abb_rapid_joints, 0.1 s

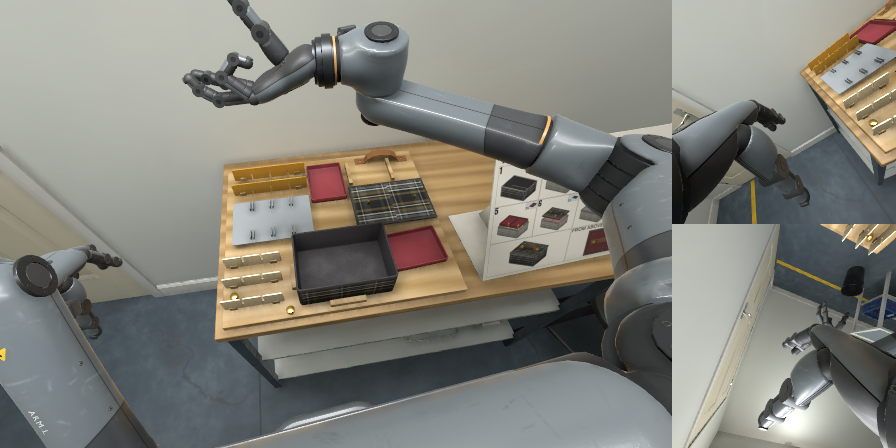R joints 52 56 -55 100 -20 30 -69, 583 45 479, 31 78 54, -14 60 -79, 96, tips 17 -13 122, 29 106 123, 6 107 125, -13 40 67. L joints -11 -8 8 144 2 -97 -14, 399 309 199, 0 0 -100, -100 0 0, 96, tips 17 13 122, 29 -106 123, 6 -107 125, -13 -40 67. Torso joints 738. Base. Head -13 55. Camera 120 -16 682, 56 -13 -82, -22 -98 0
T_ROB_R: MoveAbsJ [52.4,55.9,-54.8,100.3,-20.5,30.1,-68.7], vmax, fine, tool0;
T_ROB_R: g_MoveTo 96.0;
T_ROB_R: Set_thumb [16.9,-13.0,121.9];
T_ROB_R: Set_index [29.1,106.0,123.5];
T_ROB_R: Set_middle [5.6,107.0,124.6];
T_ROB_R: Set_ring [-13.1,40.5,66.8];
T_ROB_L: MoveAbsJ [-10.6,-8.5,7.8,143.8,2.1,-96.6,-13.6], vmax, fine, tool0;
T_ROB_L: g_MoveTo 96.0;
T_ROB_L: Set_thumb [16.8,13.0,121.8];
T_ROB_L: Set_index [29.1,-106.0,123.5];
T_ROB_L: Set_middle [5.6,-106.9,124.6];
T_ROB_L: Set_ring [-13.1,-40.2,66.6];
Set_torso [738.3];
Set_base [0.0,0.0,0.0];
Set_head [-12.7,55.0];

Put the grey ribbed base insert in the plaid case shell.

T_ROB_R: MoveAbsJ [52.2,54.8,-58.4,103.9,-3.4,15.7,-58.3], vmax, fine, tool0;
T_ROB_R: Set_thumb [16.8,-12.7,121.9];
T_ROB_R: Set_ring [-13.0,40.5,66.7];
T_ROB_L: MoveAbsJ [-10.6,-8.5,7.9,143.8,2.2,-96.7,-13.6], vmax, fine, tool0;
T_ROB_L: Set_thumb [16.8,12.6,122.0];
T_ROB_L: Set_ring [-12.9,-39.7,66.8];
Set_base [0.1,0.0,0.0];
